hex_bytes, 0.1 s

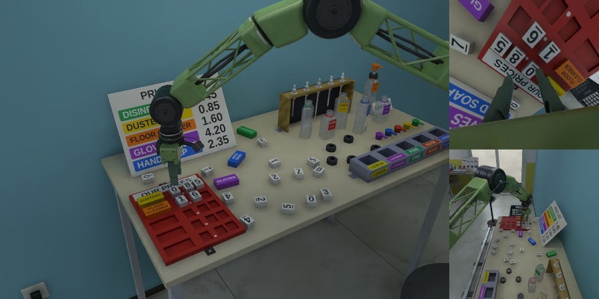R -157 660 909, 0 100 0, -7 0 -100, 43. Base. Camera 1540, -1 52 85, 100 2 0

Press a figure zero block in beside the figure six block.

7307C67FD7FF807A0196E800800800
